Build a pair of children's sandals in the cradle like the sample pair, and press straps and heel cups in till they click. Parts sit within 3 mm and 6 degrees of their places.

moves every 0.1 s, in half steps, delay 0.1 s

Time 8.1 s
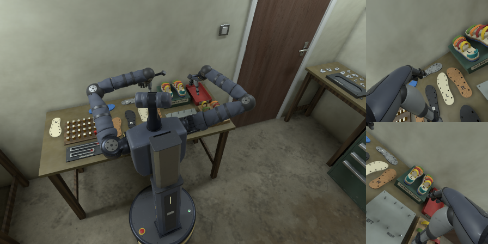C545 R526721556500600500459500591096t515488623i521606624m504606625r487607622l472604602e592684477 L447722547500600500542500409096t515512623i521394624m504394625r487393622l472396602e384685490

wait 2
Ri501500500r500489501l500498501
Ri502500500m501500500r500458494l502476507
Ri502500500m502500500r502437467l506446496
Rm502500500r503451448l507440468
Rl505463455
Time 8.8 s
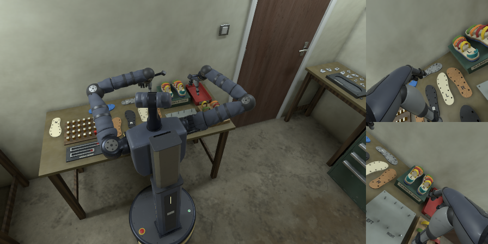C545 R526721556500600500459500591096t515488623i523605624m506606625r489542589l477548596e592684477 L447722547500600500542500409096t515512623i521394624m504394625r487393622l472396602e384685490

Rl501490466
hold
Rr500500498l500502495
Rr500501496l501501497 B500500506
B500500521
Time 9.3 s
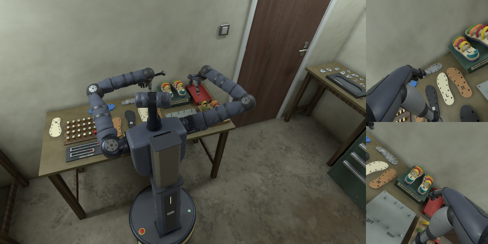C545 R525721556500600500458500591096t515488623i523606624m506606625r490540569l479539561e591684477 L447722547500600500542500409096t515512623i521394624m504394625r487393622l472396602e384685490

R497500500r500500498 L497500500 B500500536
Rr500500499 B500500542
B500500534
B499500518
B492500511
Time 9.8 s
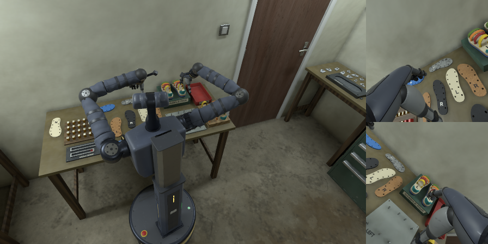C545 R510721561500600500448500585096t515488623i523606624m506606625r490540566l479539560e585684491 L432722543500600500552500415096t515512623i521394624m504394625r487393622l472396602e378685479

R507500499 L507498499 B479500519
R504498496 B464499535
L500494489 B452498548
R499494490 B444497556
B440497559
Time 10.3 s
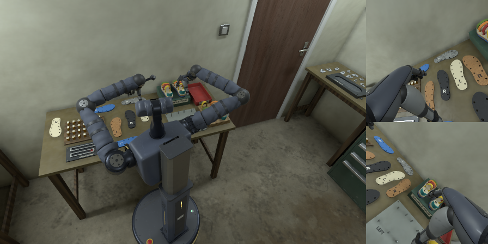C545 R503721548500600500437500578096t515488623i523606624m506606625r490540566l479539560e588684489 L430722520500600500563500422096t515512623i521394624m504394625r487393622l472396602e384685449

R501500501 B440497558
B445497553
B455498545
B468499532
R497504506 B482499517
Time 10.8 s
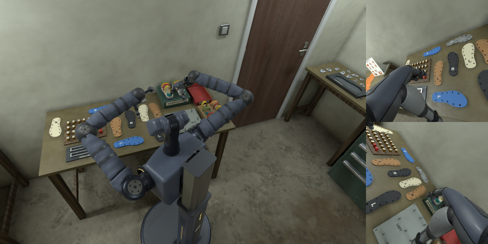C545 R498720530500600500424500565096t515488623i523606624m506606625r490540566l479539560e591684487 L431721488500600500576500435096t515512623i521394624m504394625r487393622l472396602e397685411

R499504507 L497504508
hold
hold
hold
hold
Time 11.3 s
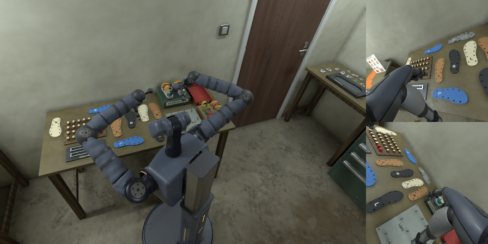C545 R498721530500600500424500564096t515488623i523606624m506606625r490540566l479539560e591684487 L430722488500600500577500436096t515512623i521394624m504394625r487393622l472396602e399685410

hold
hold
hold
hold
R500498503499500501500
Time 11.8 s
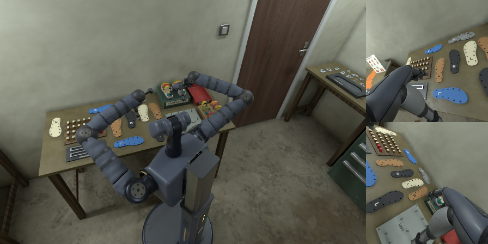C545 R498721530500600500424500564096t515488623i523606624m506606625r490540566l479539560e591684487 L431722488500600500577500436096t515512623i521394624m504394625r487393622l472396602e399685410

R501500513499498504500
R503502523497498508500e507534518
R502504530494496511500e509548528
R500508537493494513500e504556535
R495512542492492514500e500564542
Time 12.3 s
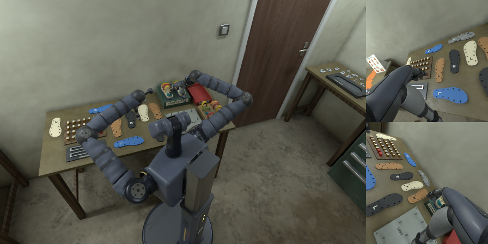C545 R498722536492600496422496562096t515488623i523606624m506606625r490540566l479539560e592694492 L431722488500600500577500436096t515512623i521394624m504394625r487393622l472396602e399685410

R487518547490490516500e492572551
R479526550490486516500e482574555
R466532548492482514500e471580561
R452536545493478513500e454576567
R435538540494474511500e441566568
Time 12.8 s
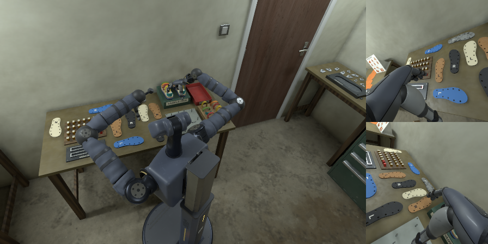C545 R490729548480597485414490551096t515488623i523606624m506606625r490540566l479539560e586713508 L431722488500600500577500436096t515512623i521394624m504394625r487393622l472396602e398685410

R421540531496472507500e425562567
R407536523499470504500e413550565 Le500500500
R398530515503468503500e406534561
R391520505508466500500e397516556
R390516495510466496500e394502547
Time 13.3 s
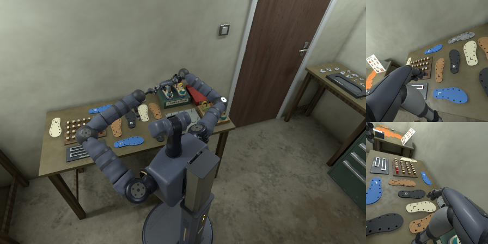C545 R465738554482596479404487524096t515488623i523606624m506606625r490540566l479539560e562725525 L431722488500600500577500436096t515512623i521394624m504394625r487393622l472396602e399685410

R394508488514466494500e394490539
R400500485516468493500e401482529
R409494481517472494500e408474519 Le501500501
R419490479518474493500e419468510
R432488481518478493500e431468505
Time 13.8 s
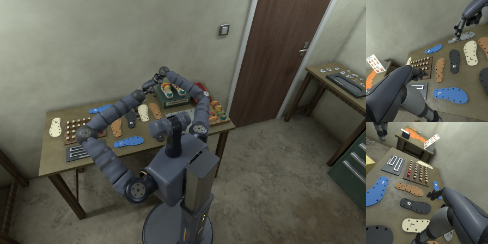C545 R440738550493599489400493494096t515488623i523606624m506606625r490540566l479539560e536719532 L431722488500600500577500436096t515512623i521394624m504394625r487393622l472396602e399684410

R445486485516482493500e441468500
R459488487514486494500e453476499
R470490490511490497500e465482499
R482494493507494499500e479488499
R493496499
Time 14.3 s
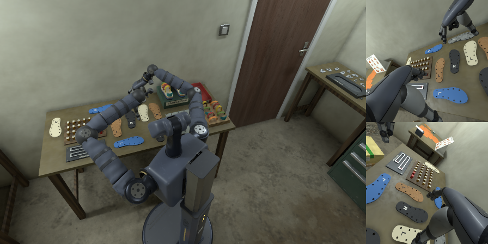C545 R430735547499600499402499481096t515488623i523606624m506606625r490540566l479539560e524713532 L430722488500600500577500436096t515512623i521394624m504394625r487393622l472396602e399685410

hold
R500500500500500500500
hold
Rt500502501i500497501m500498500
R492514503500498500500t500505501i500492501m500495500
R479536507500496500500t500504501m500495500
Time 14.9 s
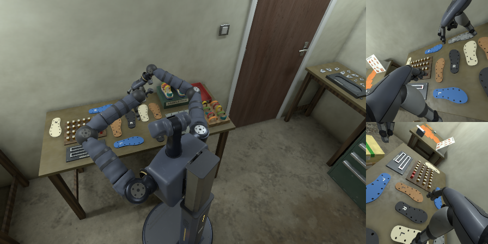C545 R429736547499600500402499480096t515490624i523601625m506604625r490540566l479539560e523714531 L431722488500600500577500436096t515512623i521394624m504394625r487393622l472396602e399685410

R462562513500494500500t500507501i501495500m500495500
R451580519500492500500m500495500
R445590521500490500500t500508501i500497500r500500499l500500499
R444592520500488500500t500499500i500501500m500499500
R446592517500490500500t500499500i500501500m500499500e433532485
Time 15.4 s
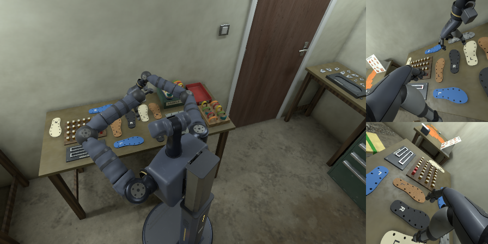C545 R416757552499600499404499472083t515499625i524596625m506598625r490540566l479539559e509722530 L431722488500600500577500436096t515512623i521394624m504394625r487393622l472396602e398685410

R451592516501490501500e433530482
R463578514503492500500
R477562509
R490536504501498501500
R496514501
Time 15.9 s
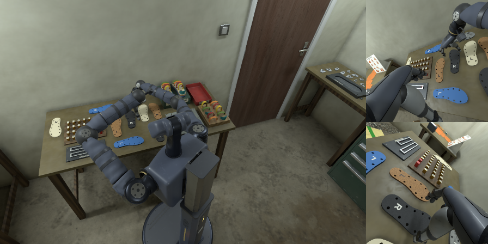C545 R408776555500600500406500467085t515497625i524597625m506597625r490540566l479539559e497729526 L430722488500600500577500436096t515512623i521394624m504394625r487393622l472396602e399685410

hold
hold
hold
hold
R501514499
R500532497
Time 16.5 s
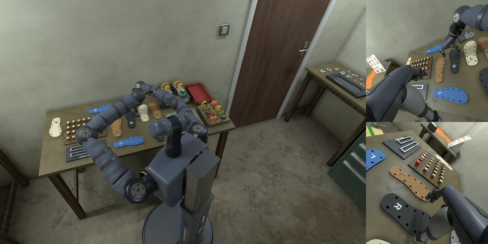C545 R408776555499600500406499467085t515497625i524597625m506597625r490540566l479539559e497730526 L431722488500600500577500436096t515512623i521394624m504394625r487393622l472396602e399685410

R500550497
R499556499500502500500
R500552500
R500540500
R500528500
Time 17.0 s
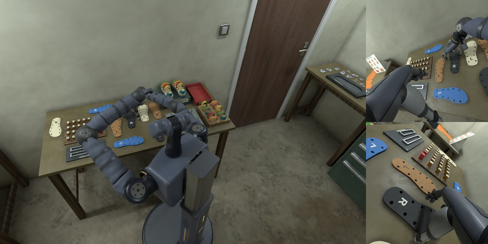C545 R408789555499600500405499468085t515497625i524597625m506597625r490540566l479539559e496736525 L431722488500600500577500436096t515512623i521394624m504394625r487393622l472396602e398685410

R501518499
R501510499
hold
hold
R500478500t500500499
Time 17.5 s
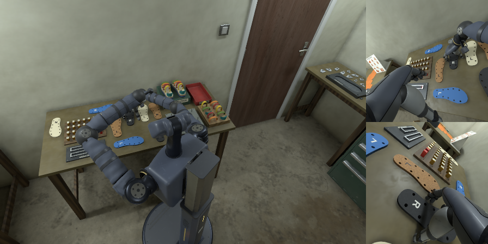C545 R408792555499600500405499468085t515497625i524597625m506597625r490540566l479539559e496738524 L431722488500600500577500436096t515512623i521394624m504394625r487393622l472396602e398685410

R500456500
R500444500
R500450497e506472506
R499468499e503478503
R500488500
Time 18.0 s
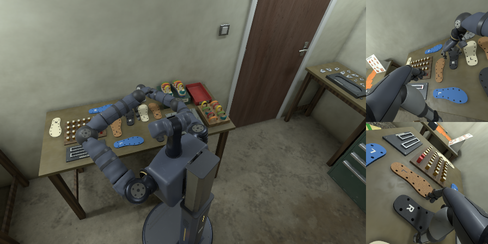C545 R408781555499600500405499468085t515497624i524597625m506597625r490540566l479539559e497732526 L431722488500600500577500436096t515512623i521394624m504394625r487393622l472396602e398685410

hold
hold
R500478500
R500458500
R500450500
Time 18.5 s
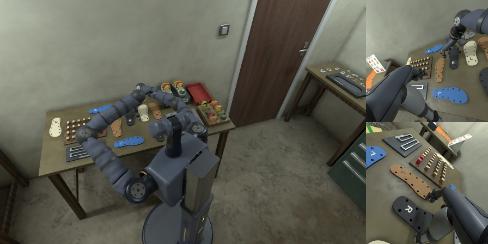C545 R408776555499600500405499468085t515497624i524597625m506597625r490540566l479539559e497730526 L431722488500600500577500436096t515512623i521394624m504394625r487393622l472396602e399685410

R501458499
R500474500
hold
hold
B500500501
B500500511
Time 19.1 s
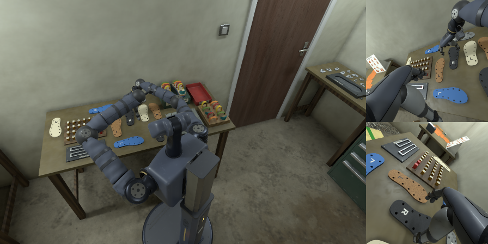C545 R408771555499600500405499468085t515497624i524597625m506597625r490540566l479539559e497727526 L430722488500600500577500436096t515512623i521394624m504394625r487393622l472396602e398685410

B500500528
R496500496 L497500497 B500500543
B500500545
B500500534
B500500515
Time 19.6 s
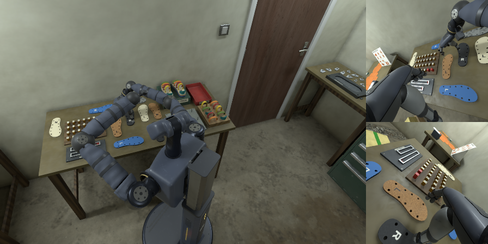C545 R389771541499600500410499457085t515497624i524597625m506597625r490540566l479539559e480727524 L420722478500600500584500445096t515512623i521394624m504394625r487393622l472396602e397685396

R507498507
L506500506
R501500501
hold
hold
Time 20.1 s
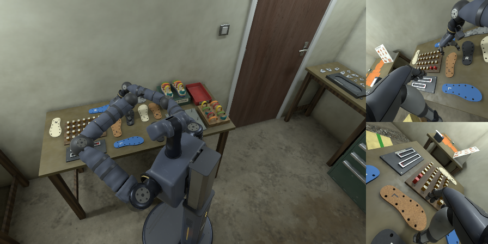C545 R388771541499600500410499456085t515497624i524597625m506597625r490540566l479539559e481727524 L419722478500600500584500446096t515512623i521394624m504394625r487393622l472396602e398685396

hold
hold
hold
hold
R514500517500504500500
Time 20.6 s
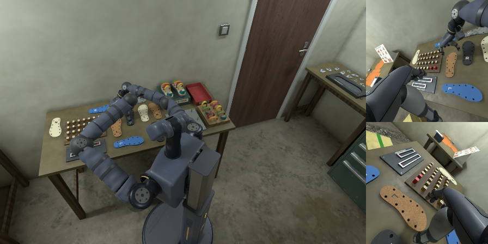C545 R388771541499600500410499456085t515497624i524597625m506597625r490540566l479539559e480727524 L419722477500600500584500446096t515512623i521394624m504394625r487393622l472396602e398685396

R528500537500506500500
R546502556500510500500
R554504568500512500500
R554508568500512500500
R546512559500512500500
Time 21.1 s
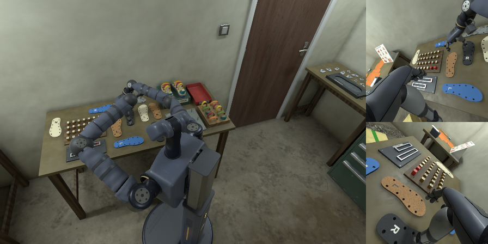C545 R398771553499600500407499463085t515497624i524597625m506597625r490540566l479539559e489728528 L419722477500600500584500446096t515512623i521394624m504394625r487393622l472396602e398685396

R533520541500508500500
R520524525500504500500
R509516511500502500500
hold
hold
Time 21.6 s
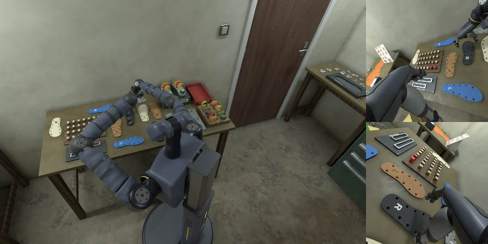C545 R404776562499600500405499468085t515497624i524597625m506597625r490540566l479539559e491730529 L419722477500600500584500446096t515512623i521394624m504394625r487393622l472396602e398685396

hold
hold
R500516500
R500534500
R500550500e497516497
R500554500
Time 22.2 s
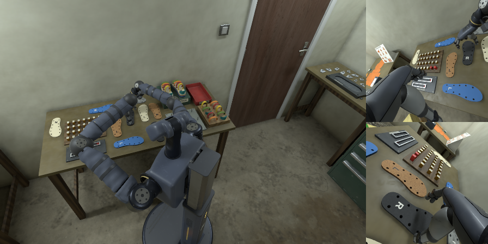C545 R404782561499600500405499468085t515497624i524597625m506597625r490540566l479539559e491733528 L419722477500600500584500446096t515512623i521394624m504394625r487393622l472396602e398685396

R500550500
R500542500
R500528500
R500518500
R499508499
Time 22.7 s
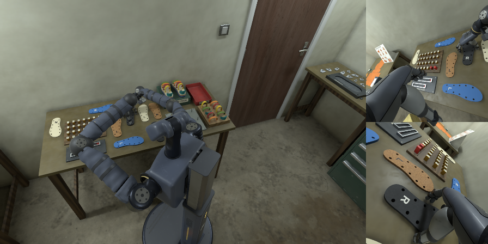C545 R404792562499600500405499468085t515497624i524597625m506597625r490540566l479539559e490737527 L419722477500600500584500446096t515512623i521394624m504394625r487393622l472396602e398685396

hold
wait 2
Rt500511500i500492500m500491500
Rt500514500i500488500m500488500
Rt500514500i500488500m500488500
Rt500502500i500488500m500488500
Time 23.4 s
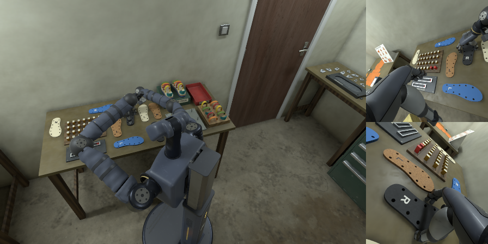C545 R404792561499600500405499468068t515504624i524587625m506589625r490540566l479539559e490737527 L419722477500600500584500446096t515512623i521394624m504394625r487393622l472396602e398685396

Ri500492500m501500500
Rt500509501i499500500m500499500
Rt500517500i499500500m500498500r500500498l500500498
Rt501521499i499498499m500495499r500500497
R500498500t501518499i500494500m500493499r500500497l501500497
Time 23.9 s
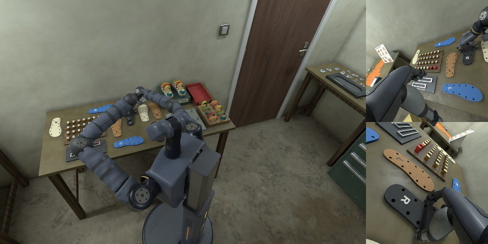C545 R404792561499600500405499468065t515506624i523584626m506588625r490540564l479539558e490737527 L419722477500600500584500446096t515512623i521394624m504394625r487393622l472396602e398685396

R497488500i500492500m500491499r500500497
R497468500r500500497l501501498
R500448500r500500497l500500498
R503438500
R503440500r500500497l500500498
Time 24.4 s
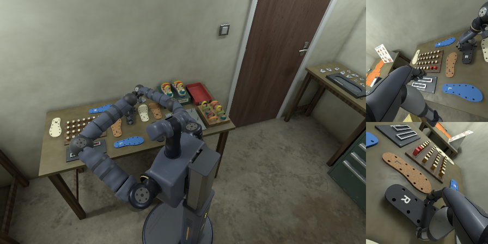C545 R404784562499600500405499468062t515508624i524584626m506587625r491540560l479540554e491733528 L419722477500600500584500446096t515512623i521394624m504394625r487393622l472396602e398685396

R511448497500498500500
R525460494500494500500e531480514
R548470491500488500500r499501499l500501499e548486520
R571476488499482499500e569492518
R589482487500480500500e584498521
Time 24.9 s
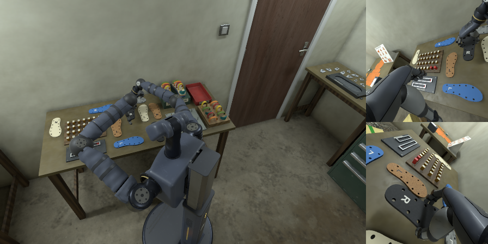C545 R411773560499600500407499462062t515508624i524584626m506587625r490540557l479540552e502729532 L419722477500600500584500446096t515512623i521394624m504394625r487393622l472396602e398685396

R602488483500476500500r500501499l500501499e593500517
R609494481499474499500e599498508
R612496481497474500500
R610500483497474500500r500502499
R607500483499474499500
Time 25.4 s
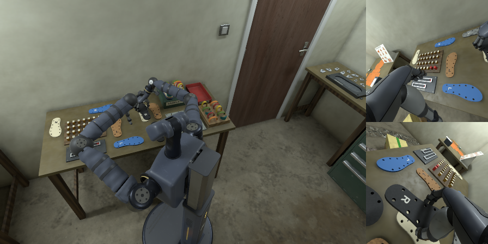C545 R439771556499600500418499443062t515508624i524584626m506587625r490541556l478542551e527729534 L419722477500600500584500446096t515512623i521394624m504394625r487393622l472396602e398685396

R599502483499476499500
R585502485500480500500
R566504487500484500500
R548506491499488499500
R530504496499492499500
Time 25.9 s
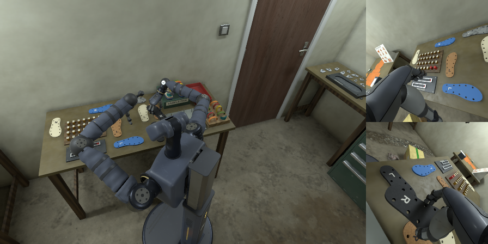C545 R461772552499600500430499429062t515508624i524584626m506587625r490543556l478542551e543728531 L419722477500600500584500446096t515512623i521394624m504394625r487393622l472396602e398685396

R513502499
hold
hold
B500500499
B500500491
B500500476
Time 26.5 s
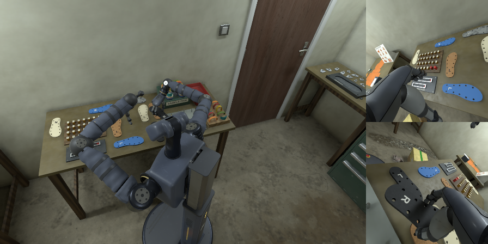C545 R464772552500600500432499427062t515508624i524584626m506587625r490543556l478542551e545728531 L419722478500600500584500446096t515512623i521394624m504394625r487393622l472396602e398685396

B500500458
R506500503 L506500503 B500500444
B500500435
R504498499 B500500431
B500500431
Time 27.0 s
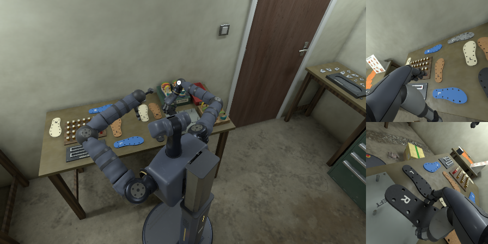C545 R494773557500600500419499441062t515508624i524584626m506587625r490543556l478542551e572728520 L436722492500600500573500432096t515512623i521394624m504394625r487393622l472396602e400685418

B500500437
B500500446
B500500460
R497498500 B499500476
R494498500 L496498499
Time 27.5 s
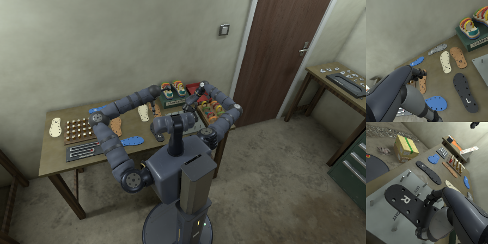C545 R526772556499600500409499458062t515508624i524584626m506587625r490543556l478542551e593728506 L457722504500600500558500419096t515512623i521394624m504394625r487393622l472396602e406685437

R493498499 L494498497
hold
hold
hold
hold
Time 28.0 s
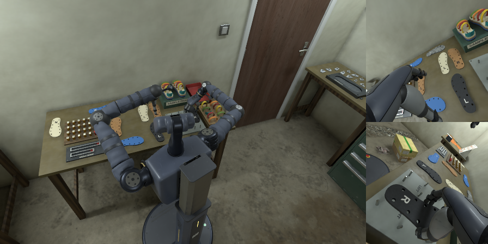C545 R526772556499600500409499458062t515508624i524584626m506587625r490543556l478542551e593728506 L457722504500600500558500418096t515512623i521394624m504394625r487393622l472396602e406685436

hold
R500506500
R503514500
R503522500
R503524500
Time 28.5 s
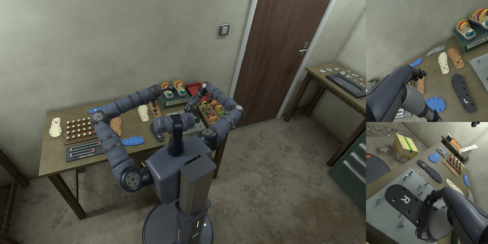C545 R527775556499600500409499458062t515508624i524584626m506587625r490543556l478542551e593728506 L457722504500600500558500418096t515512623i521394624m504394625r487393622l472396602e406685436

R503516500
hold
hold
hold
R500506497500502500500
R501512496
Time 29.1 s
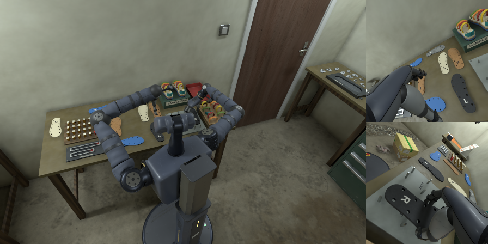C545 R527778556499600500409499458062t515508624i524584626m506587625r490543556l478542551e593729506 L457722504500600500558500418096t515512623i521394624m504394625r487393622l472396602e406685436

R501518496
R499522499
R499526499
R500528500
R500526500
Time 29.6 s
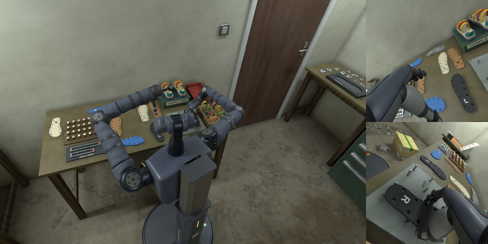C545 R527784555500600500409499459062t515508624i524584626m506587625r490543556l478542551e593730505 L457722504500600500558500418096t515512623i521394624m504394625r487393622l472396602e406685436

R500522500
R500516500
R500510500
hold
hold
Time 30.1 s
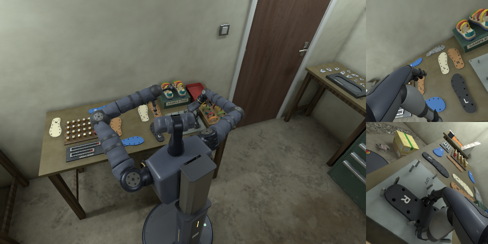C545 R527788555499600500409499459062t515508624i524584626m506587625r490543556l478542551e593731506 L457722504500600500558500418096t515512623i521394624m504394625r487393622l472396602e406685436

hold
Rt501508500i500497500m500496500
Rt499500500i500499500m500499500
Rt500498500i500502500m500501500
Rt500498500i500503500m500503500
Rt500497500i500504500m500504500
Rt500493500i500509500m500508500r500499502l500499501
Rt500491500i500510500m500507500r500497503l500500503
Rt500494500m500504500r500498506l500499503
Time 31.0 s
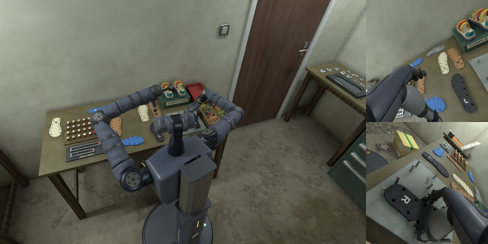C545 R527788555499600500409499459078t515500624i524592626m506594626r490542557l478541552e593731506 L457722504500600500558500418096t515512623i521394624m504394625r487393622l472396602e406685436

Rr500499504l501498506
hold
Rt500501500r500500502l500500503
Rr500500502l500500502
Rr500500502
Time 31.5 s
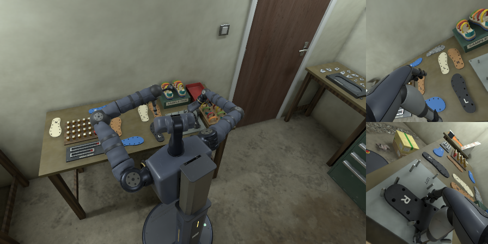C545 R527788555499600500409499459084t515497624i524597626m506597625r490540564l478539559e593731506 L457722504500600500558500418096t515512623i521394624m504394625r487393622l472396602e406685436

Rr500500502
Rr500500502
Rr500500502
R499486499
R499462499
R497442497
R491436494
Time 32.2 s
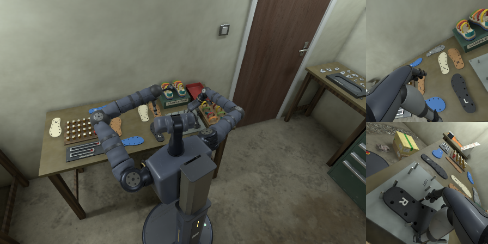C545 R527781555499600500409499459084t515497624i524597626m506597625r490540566l478539559e594730505 L457722504500600500558500418096t515512623i521394624m504394625r487393622l472396602e406685436

R472442486
R442456473500502500500
R416470462
R405480454500502500500e475498520
R401488452500502500500
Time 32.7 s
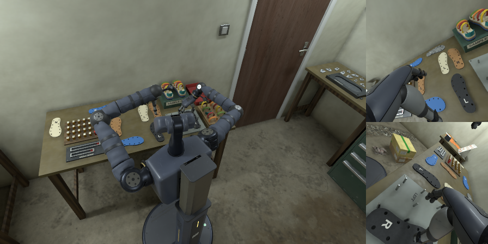C545 R511771547500600500408500460084t515497624i524597626m506597625r490540566l478539559e590729508 L457722504500600500558500418096t515512623i521394624m504394625r487393622l472396602e406685436

R401492452499504501500
R399496451
R399498451500502500500
R398502452500502500500e442504530
R398504452
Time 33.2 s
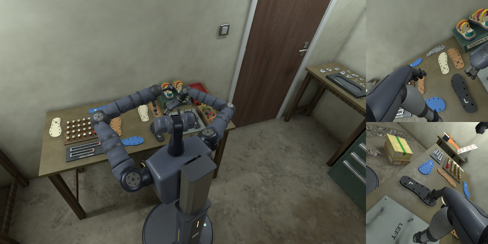C545 R484770535500600499407500463084t515497624i524597626m506597625r490540566l478539559e577731516 L457722504500600500558500418096t515512623i521394624m504394625r487393622l472396602e406685436

R401506452501502501500
R404512452501504501500
R419518459
R442524471
R467522485
